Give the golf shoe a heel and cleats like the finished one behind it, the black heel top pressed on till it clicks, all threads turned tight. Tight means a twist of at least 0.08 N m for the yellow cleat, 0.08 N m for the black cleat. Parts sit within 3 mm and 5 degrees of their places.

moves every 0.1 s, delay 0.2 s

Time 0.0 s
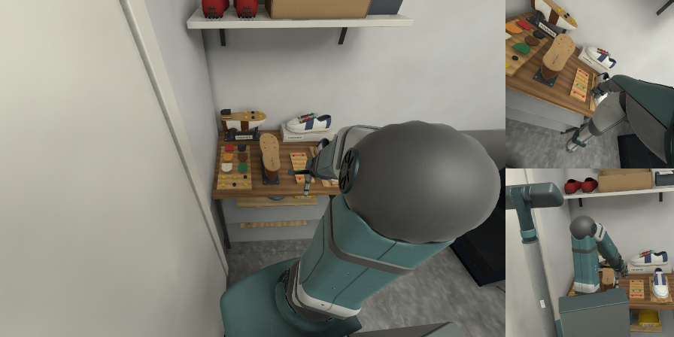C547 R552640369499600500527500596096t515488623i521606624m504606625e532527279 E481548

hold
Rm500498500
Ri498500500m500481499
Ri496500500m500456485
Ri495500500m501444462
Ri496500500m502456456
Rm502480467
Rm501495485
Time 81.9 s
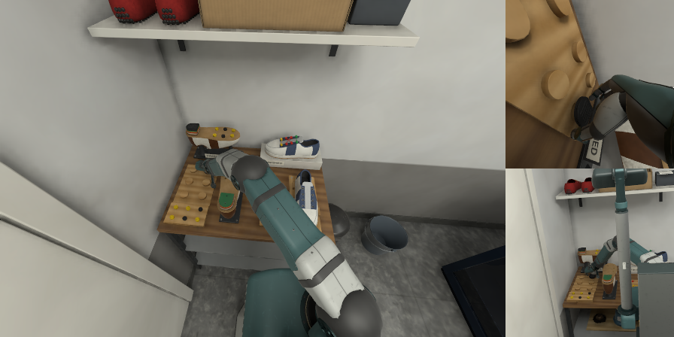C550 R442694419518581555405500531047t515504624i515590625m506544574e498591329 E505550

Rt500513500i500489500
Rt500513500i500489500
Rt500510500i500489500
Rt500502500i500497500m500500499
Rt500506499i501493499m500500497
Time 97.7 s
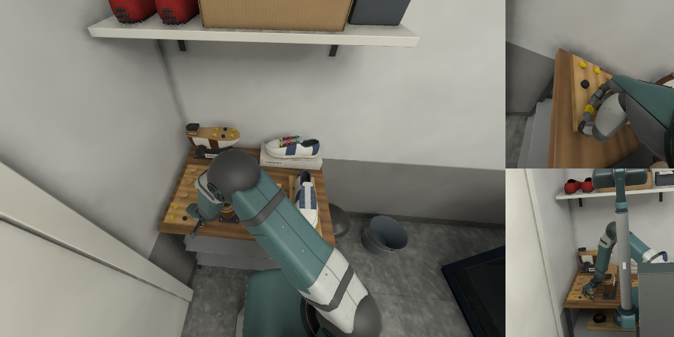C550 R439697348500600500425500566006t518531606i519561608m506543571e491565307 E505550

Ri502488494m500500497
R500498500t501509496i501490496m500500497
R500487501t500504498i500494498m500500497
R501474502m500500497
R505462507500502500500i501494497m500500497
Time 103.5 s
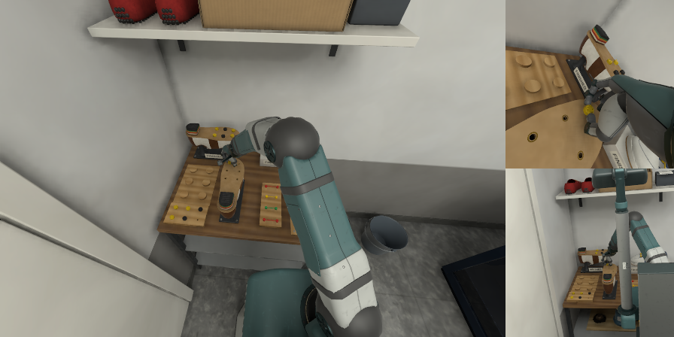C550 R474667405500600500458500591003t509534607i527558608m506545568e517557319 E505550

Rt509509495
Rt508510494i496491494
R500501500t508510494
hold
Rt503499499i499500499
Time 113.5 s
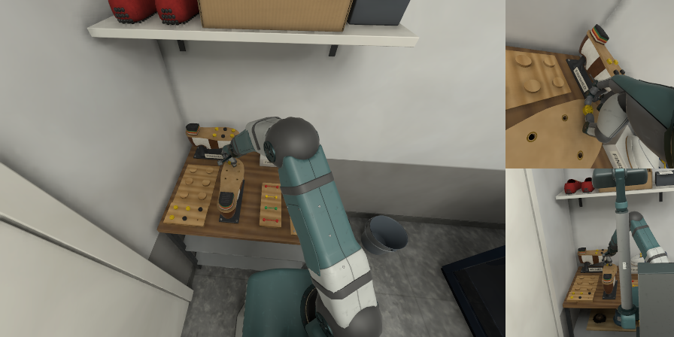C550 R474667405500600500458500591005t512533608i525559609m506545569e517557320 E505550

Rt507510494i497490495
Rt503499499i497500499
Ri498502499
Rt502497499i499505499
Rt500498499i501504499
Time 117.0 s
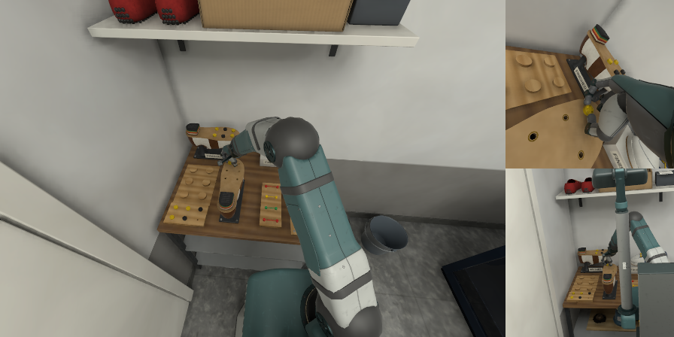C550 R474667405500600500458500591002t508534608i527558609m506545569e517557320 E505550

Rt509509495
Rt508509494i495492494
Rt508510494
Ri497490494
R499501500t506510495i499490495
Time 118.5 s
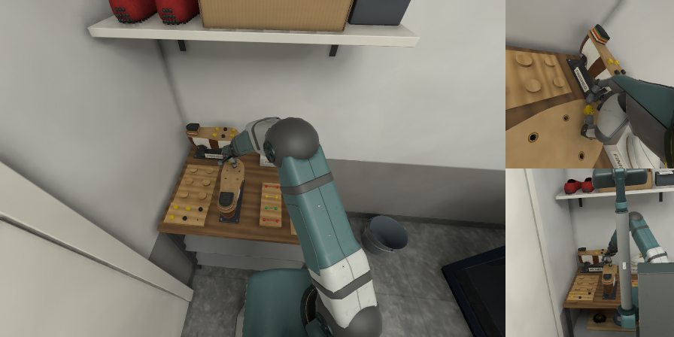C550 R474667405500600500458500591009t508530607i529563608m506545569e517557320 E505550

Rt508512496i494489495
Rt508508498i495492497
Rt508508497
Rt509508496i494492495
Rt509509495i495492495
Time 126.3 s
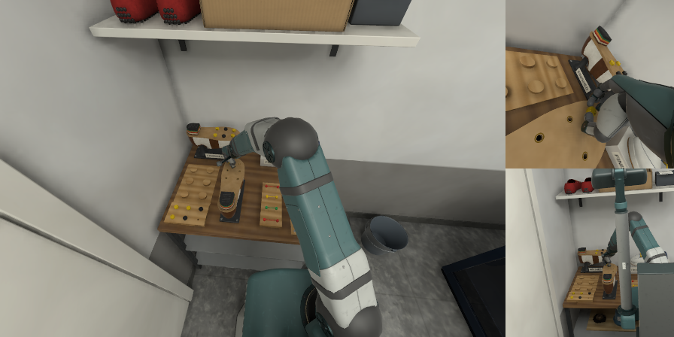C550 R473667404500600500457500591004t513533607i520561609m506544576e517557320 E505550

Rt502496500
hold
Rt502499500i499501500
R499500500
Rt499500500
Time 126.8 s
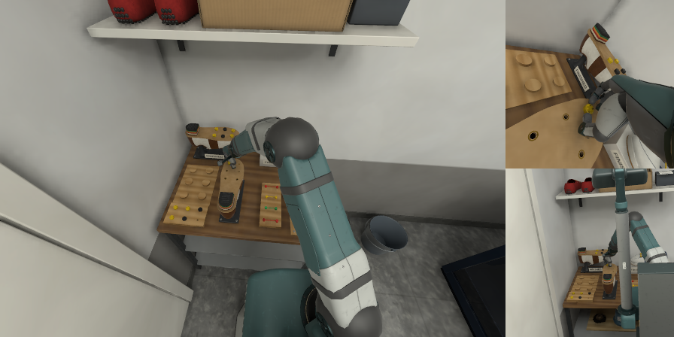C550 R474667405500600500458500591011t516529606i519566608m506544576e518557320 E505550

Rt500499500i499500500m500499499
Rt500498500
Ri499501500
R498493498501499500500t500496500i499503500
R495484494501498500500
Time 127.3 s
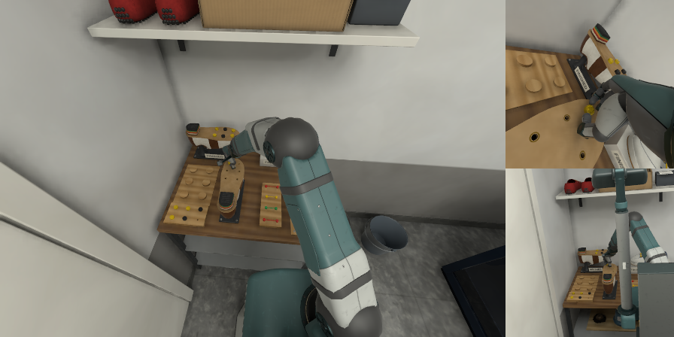C550 R474667405500600500458500591013t517527606i518566608m506543575e517557320 E505550

R486484486500496500500
R474494475500494500500
R466505469500492500500
R463511467500492500500
R463513467500492500500
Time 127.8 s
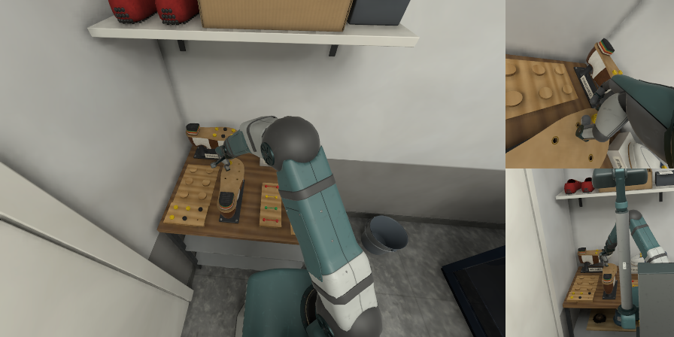C550 R464663395500600501450499587017t517524606i517569608m506543575e514553314 E505550

R464515467500491500500
R464517467500491500500
R464518468500492500500
R464520468499492500500
R465522468500492500500
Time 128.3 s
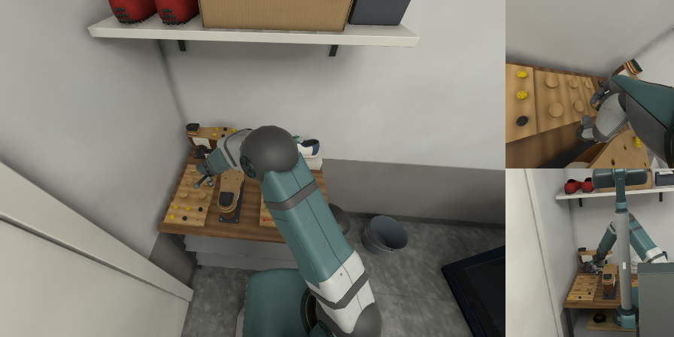C550 R445672379500600501437500578017t517524606i517569608m506543575e504556310 E505550

R467523470500492500500
R468524472500492500500
R474525476500494501500
R483523483500496501500
R491515491
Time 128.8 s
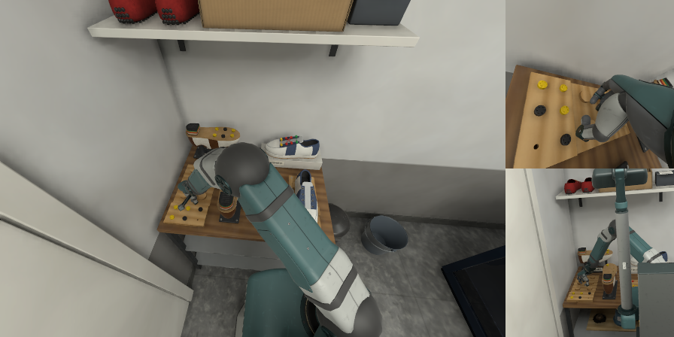C550 R428685364500600500427500568017t517524606i517569608m506543575e493564308 E505550

hold
R499501499
hold
hold
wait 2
R500509500
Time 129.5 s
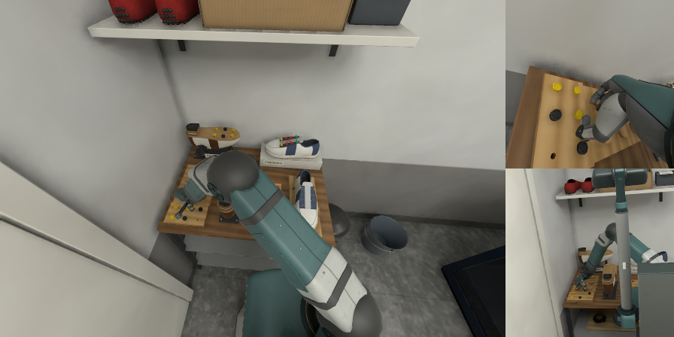C550 R426689362500600500425500567017t517524606i517569608m506543575e491567309 E505550

R500518500
R500521500
R500517500
R501510499
hold
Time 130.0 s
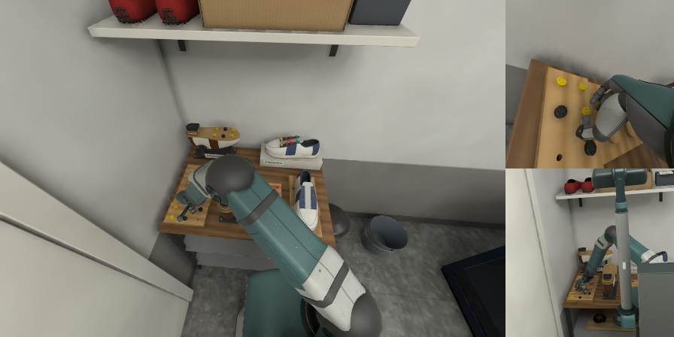C550 R426696362500600500425500567017t517524606i517569608m506543575e488573311 E505550

R500501500
Rt500505500i500495500
hold
hold
Rt501502500i501495500
Rt501501500i501495500
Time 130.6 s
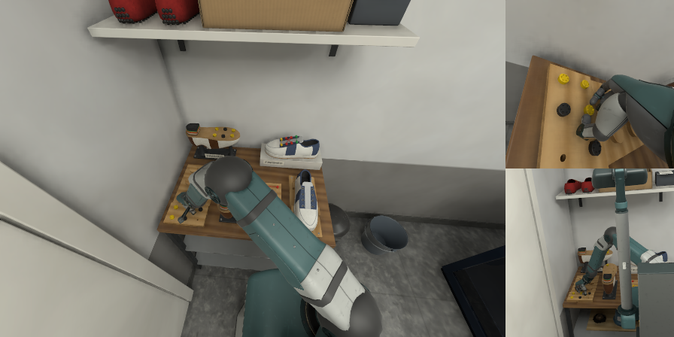C550 R426697362500600500425499567011t517528606i517565608m506543574e488573311 E505550

Rt501502500i501495500
Rt500503500i500495500
Rt500501499i500498499m500500499
Rt500505498i501495497m500500497
Rt501510495i502491494
Rm500500497
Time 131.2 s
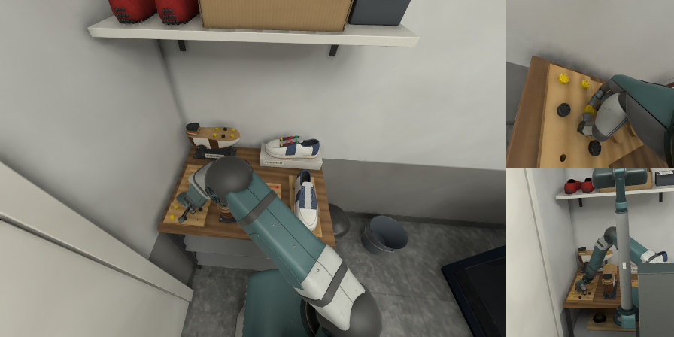C550 R426697362500600500425499567007t518530606i518560608m506543574e488573311 E505550

Rt501511495i502488494m500500497
Rt500507497i501491496m500500497
Rt500504498i501493498m500500497
Rm500500497
R501498500m500500497
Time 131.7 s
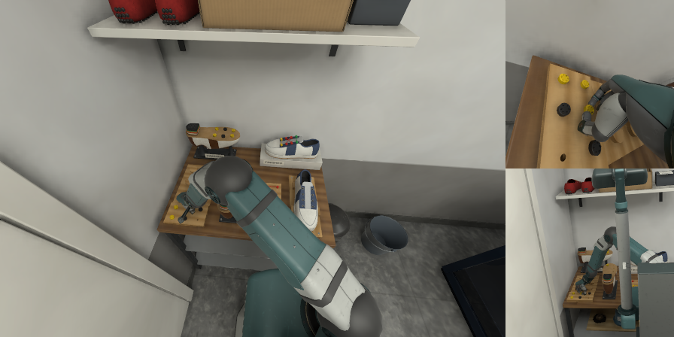C550 R426697362500600500425499567006t518531606i518561608m506543569e488573311 E505550

R502487501t500506497i502492496m500500497
R505474504500501500500t500504498i501493497m500500497
R515465511500503500500
R524462517500505500500m500501498
R530464522499507500500
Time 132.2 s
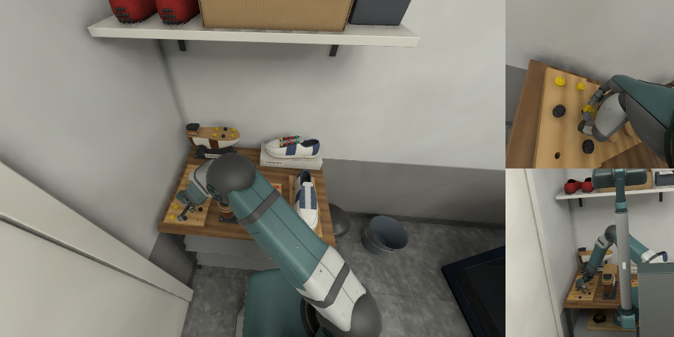C550 R427690363500600501426499568006t518531607i518561609m506543565e492566309 E505550

R533467524499508500500t500506497i502492496
R535470526500508499500i502492495m500501499
R537472527500508499500t500507496i502491495
R538474528500508500500
R539476528500508500500t500506497i501492496
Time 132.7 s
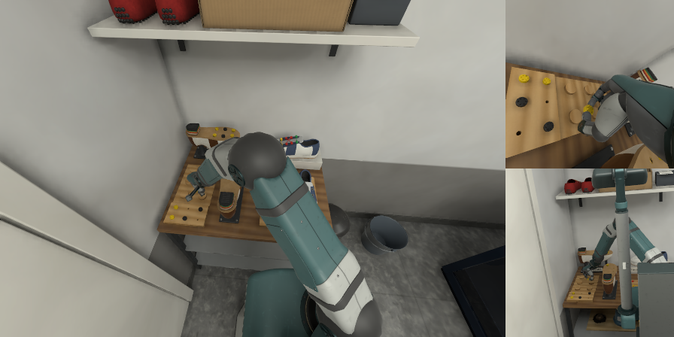C550 R444672375500600500436500577007t518531607i519561609m506545563e505554309 E505550

R540478529500509500500t500505497i501493496
R541480529500509500500t500504497
R541482530500509500500
R542485531500509499500
R543490531500509499500t500505497
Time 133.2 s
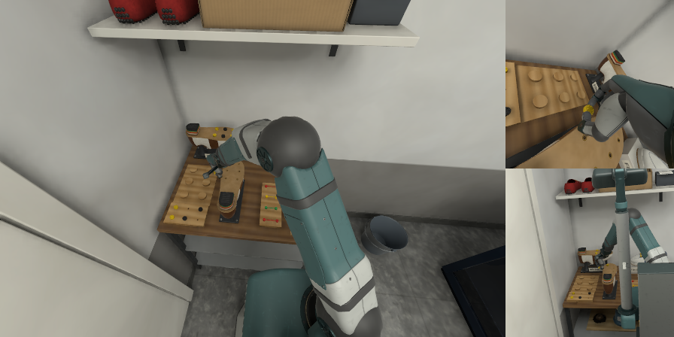C550 R464660389500600500450500586007t518531607i518561609m506545562e517548310 E505550

R541498529500509500500
R531508522500507500500i501492496
R519514513i501493496
R509511506t499504498
R504504502500501500500
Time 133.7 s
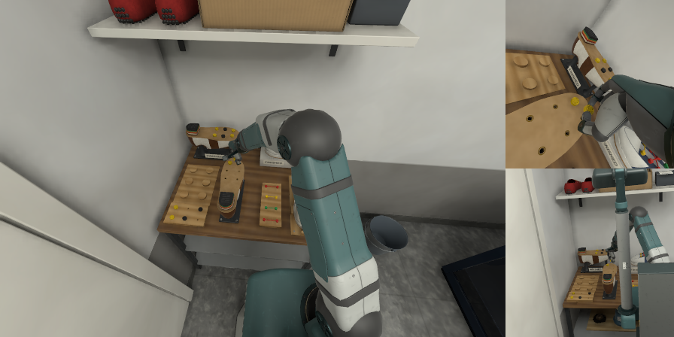C550 R483659403500600500463500593007t518531607i518561608m506545562e523550315 E505550

hold
hold
hold
hold
hold
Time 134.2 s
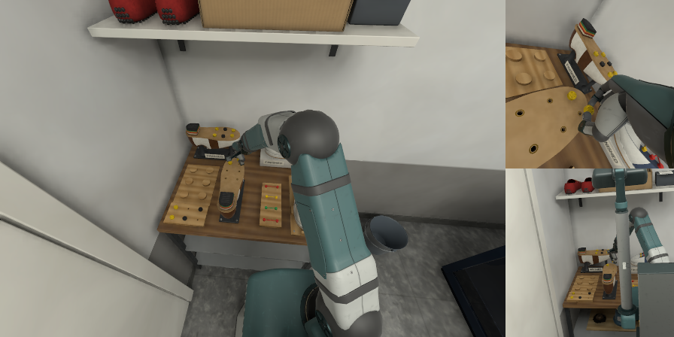C550 R485661404500600500464500593007t517531607i518561608m506545562e523551316 E505550

R499505500
R499510500
R499512501
R500509500501500500500
R500506500
hold
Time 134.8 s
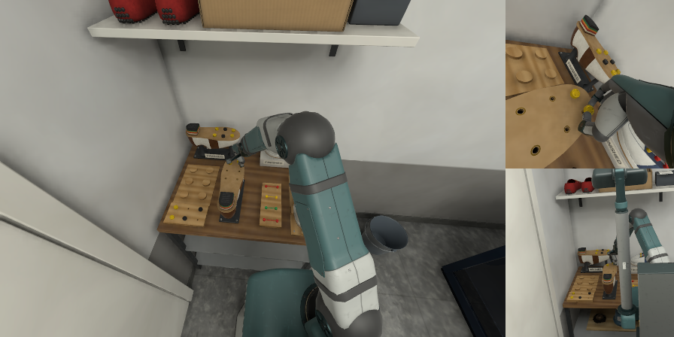C550 R484665404500600500464500593007t517531607i518561608m506545562e522553317 E505550

R500502500
R500502500
R500502500
R500502500
hold
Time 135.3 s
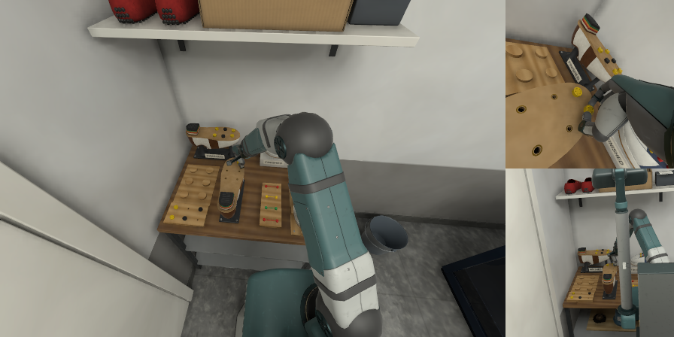C550 R484666404500600500463500593007t517531607i518561608m506545562e522554318 E505550

Rt500505497
Ri501492496
Rt501506497i502491496
Rt500505497i501492496
Rt501506497i502491496
Rt501509496i502492496m500500501
Rt501501499i501501499m500500502
Rt500497500i500505500
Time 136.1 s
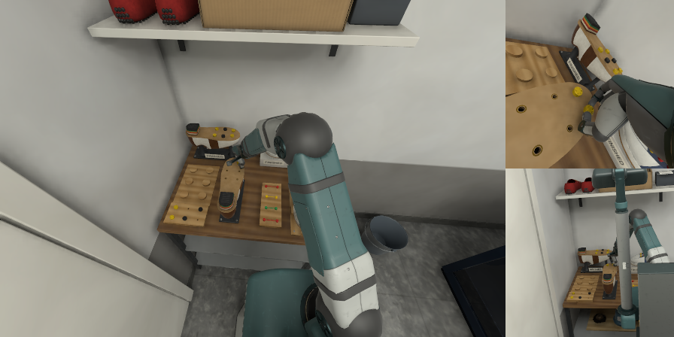C550 R484667404500600501463499593007t518531607i518561608m506545563e522554318 E505550

Rt497498500i502504500m500500503
Rt492499500i506502500
Rt489501500i510498500m500500502
Rt489502500i509496500m500500502
Rt495504500i505494500
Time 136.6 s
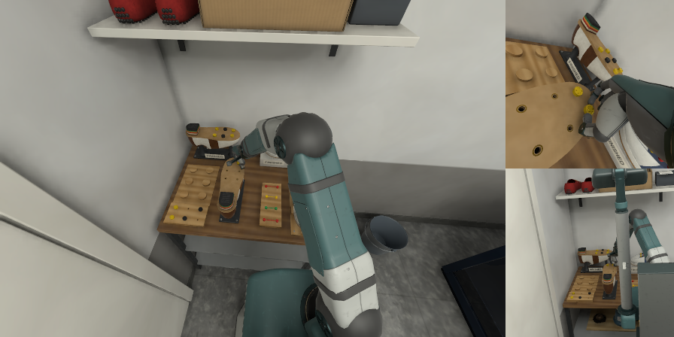C550 R484667404500600500463500593010t511530607i524564608m506545566e522554318 E505550

Rt501508499i498492498
Rt506511497i494489496m500500501
Rt509509498i494490496
Ri495492496
Rt509508496
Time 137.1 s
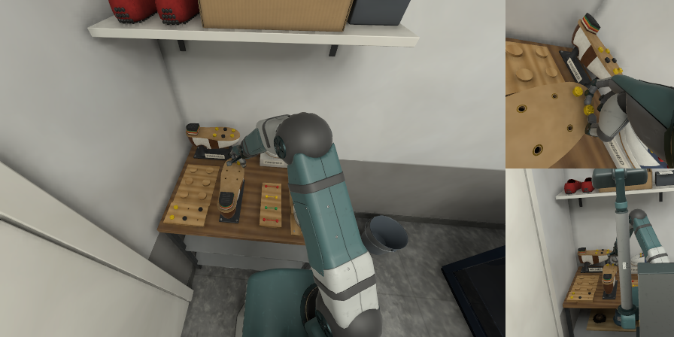C550 R484667404500600501463499593002t507534607i527558608m506545568e522554318 E505550

Rt508508495m500500501
Rt508509495i495492495
Rt509509495
Ri495492495
Rt508510494
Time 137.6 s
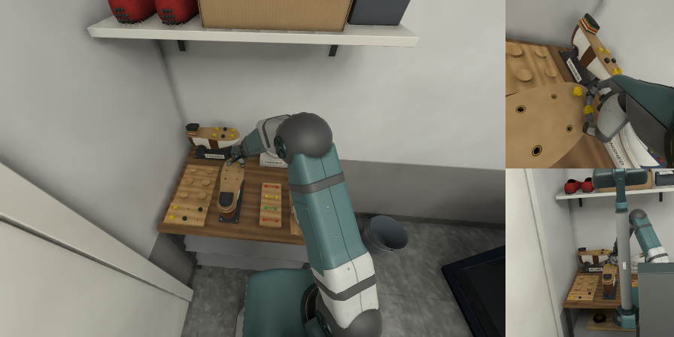C550 R484667404500600501464499593005t512533608i523560609m506545569e522554318 E505550

R499501500t507510494
Rt503499499i497500499
Rt502498499i498502499
Rt502497499i498505499
Rt500498499i500504500
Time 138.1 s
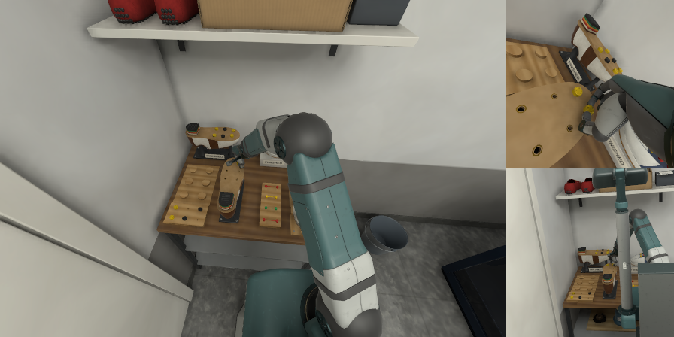C550 R484667404500600501463499593008t518531607i518562609m506545569e522554318 E505550

R502500501t495499500i505502500
Rt490501500i510499500
Rt487502500i511496500
Rt491504500i508495500
Rt498506499i501493499
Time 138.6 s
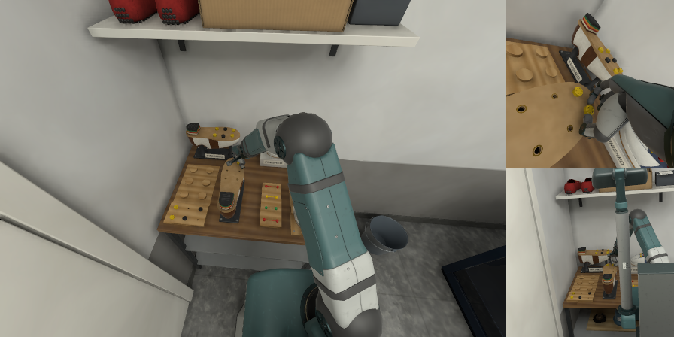C550 R484667404500600500463500593010t510530607i526564608m506545569e522554318 E505550

Rt505510498i496490497
Rt507512497i493488495
Rt508508498i495492496
hold
Rt509508496i494492495
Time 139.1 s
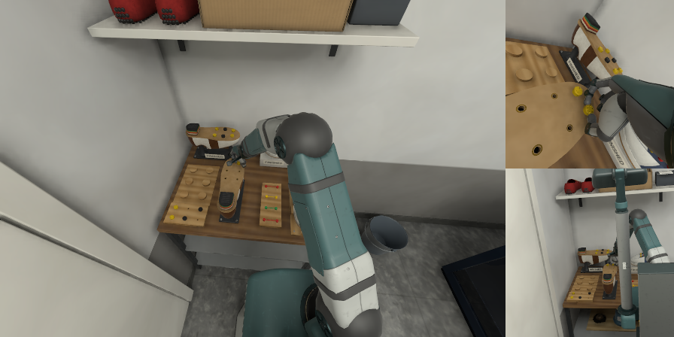C550 R484667404500600501463499593002t507535607i528558609m506545569e522554319 E505550

Rt509508496
Rt509508495
Rt509509494i496492494
Rt508510494
Rt507510494
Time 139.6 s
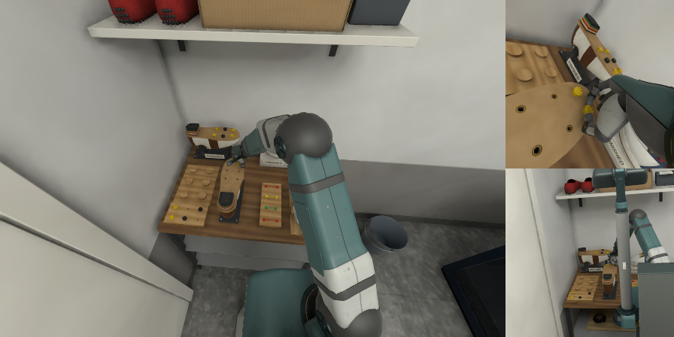C550 R484667404500600501464499593005t514532608i523560609m506545569e522554318 E505550

R499500500i499490495
Rt502499499i498501499
Rt502497499i499504499
Ri499505500
Rt497498500i503503500
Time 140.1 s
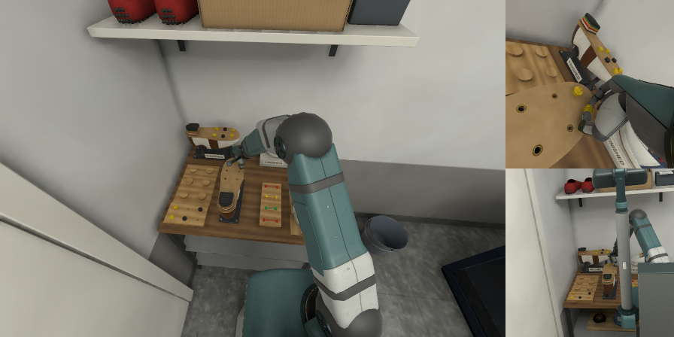C550 R484667404500600501463499593008t518531607i518562608m506545569e522554318 E505550

Rt491500500i508500500
R501500500t487502500i511497500
R501500500t489503500i510496500
Rt495505500i504494500
Rt503509499i498491498
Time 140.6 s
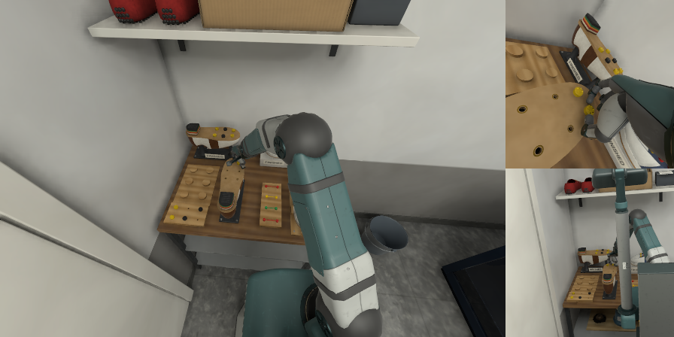C550 R484667404500600500463500593009t507531606i528563608m506545569e522554318 E505550

Rt507511497i494488496
Rt509509498i494491496
Rt508508497
Rt508508496i494492495
Rt508508495i495492494
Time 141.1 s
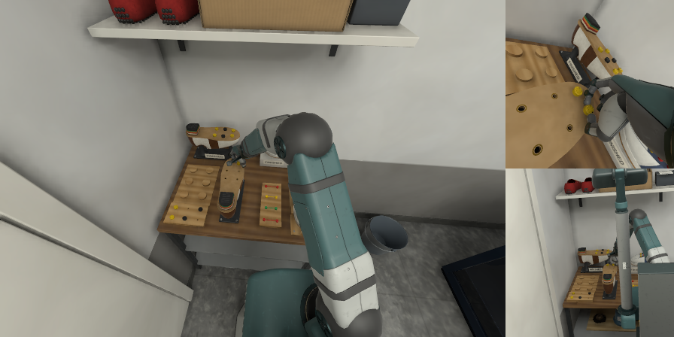C550 R484667404500600501463499593003t509534608i527558609m506545569e522554318 E505550

Rt509509495i495492494
hold
Rt508510494i496491494
Rt507510494
Rt506510494
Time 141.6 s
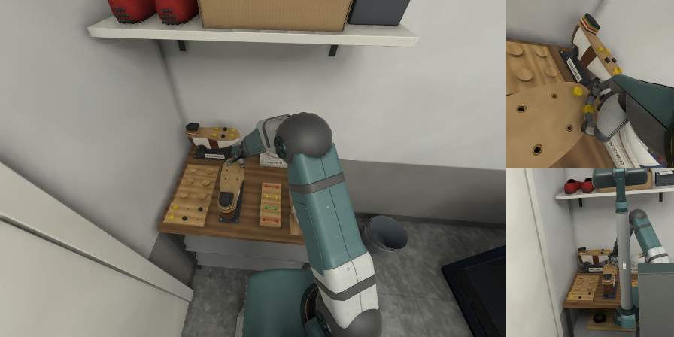C550 R484667404500600501463499593006t515532608i522561609m506545569e522554318 E505550

Rt503499499i498500499
Rt502498499i498503499
Rt501497499i498505499
Rt499498500i501504500
Rt494499500i506501500
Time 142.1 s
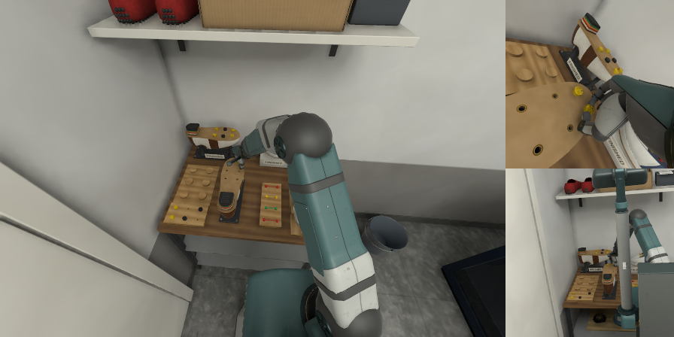C550 R484667404500600500463499593009t519530607i518564608m506545569e522554318 E505550

Rt489501500i510498500
Rt487502500i511495500
Rt492504500i506494500
Rt499507499i500492498
Rt506511497i495489496
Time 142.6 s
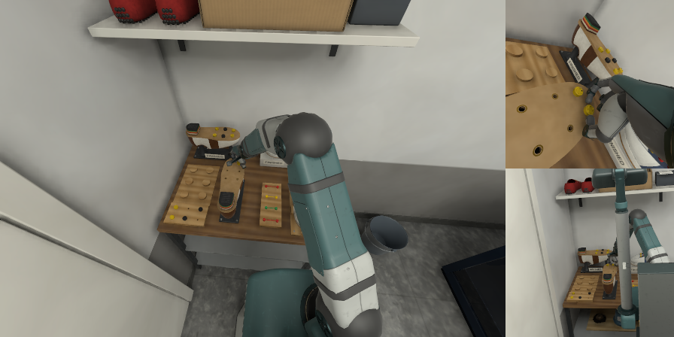C550 R484667404500600500463500593008t506531607i529562608m506545569e522554318 E505550

Rt508512496i494489495
Rt508508498i495492497
Rt508508497i494492496
Rt509508496
Rt509508495i494492494
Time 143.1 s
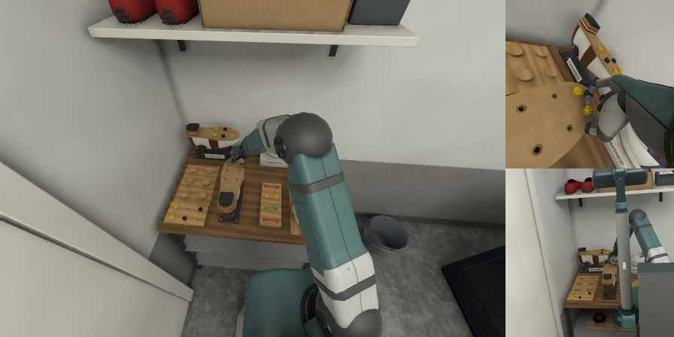C550 R484666404500600501463499593002t508534608i527558609m506545569e522554318 E505550

Rt509509494i495492494
Rt509509494
Rt508510494i497490494
hold
Ri499490495
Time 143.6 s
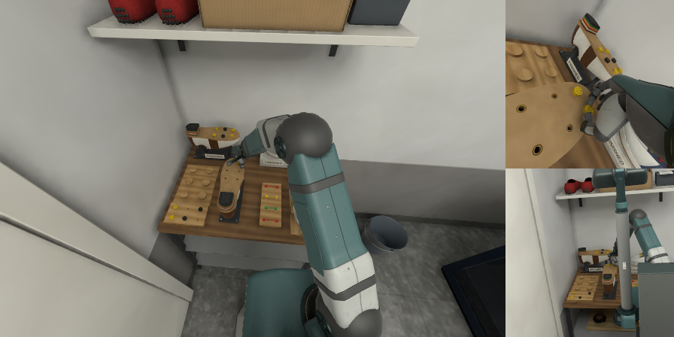C550 R484667404500600501463499593006t516532608i521561609m506545569e522554318 E505550

Rt502499499i499502499
Rt501497499i499505499
Rt500497499
Rt496498500i504503500
Rt491500500i509499500
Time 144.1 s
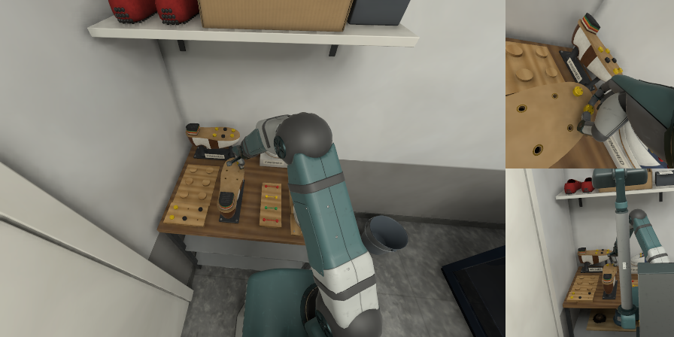C550 R484667404500600501463499593011t519529606i518565608m506545569e522554318 E505550

Rt487502500i511496500
Rt489503500i508495500
Rt496506500i502493499
Rt504510498i497490497
Rt508512497i494489496
